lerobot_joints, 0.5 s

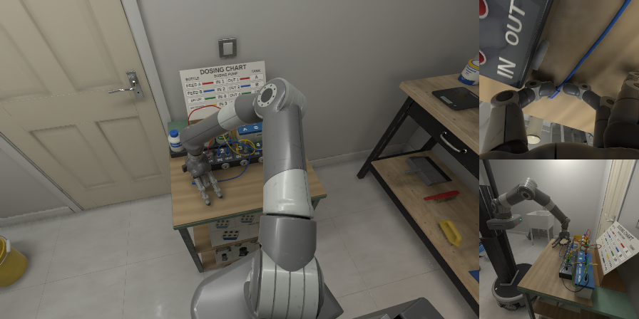R joints 35 68 46 95 135 -53 41, 626 7 780, -1 7 -100, -98 -19 0, 12, tips 0 -19 158, 30 123 159, 0 16 160, -30 121 160. Torso joints 801. Base. Head -28 50. Camera 8 121 1665, 57 -30 -77, -46 -89 0
{"j1.pos": 34.5, "j2.pos": 67.5, "j3.pos": 45.9, "j4.pos": 95.2, "j5.pos": 134.8, "j6.pos": -53.0, "j7.pos": 41.1, "grip.pos": 8, "thumb_x.pos": 0.0, "thumb_y.pos": -18.6, "thumb_z.pos": 158.0, "index_x.pos": 30.3, "index_y.pos": 122.6, "index_z.pos": 158.9, "middle_x.pos": 0.0, "middle_y.pos": 16.5, "middle_z.pos": 160.2, "ring_x.pos": -30.3, "ring_y.pos": 121.0, "ring_z.pos": 160.3, "t1.pos": 800.7, "forward.pos": 0.0, "left.pos": 0.0, "turn_left.pos": 0.0, "pan.pos": -27.5, "tilt.pos": 50.3}

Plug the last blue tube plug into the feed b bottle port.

{"j1.pos": 34.3, "j2.pos": 67.7, "j3.pos": 45.7, "j4.pos": 95.0, "j5.pos": 134.6, "j6.pos": -52.8, "j7.pos": 41.2, "grip.pos": 3, "thumb_x.pos": 0.0, "thumb_y.pos": -20.1, "thumb_z.pos": 157.9, "index_x.pos": 30.3, "index_y.pos": 125.0, "index_z.pos": 157.1, "middle_x.pos": 0.0, "middle_y.pos": 7.4, "middle_z.pos": 160.3, "ring_x.pos": -30.3, "ring_y.pos": 124.4, "ring_z.pos": 157.0, "t1.pos": 800.7, "forward.pos": 0.0, "left.pos": 0.0, "turn_left.pos": 0.0, "pan.pos": -27.5, "tilt.pos": 50.3}
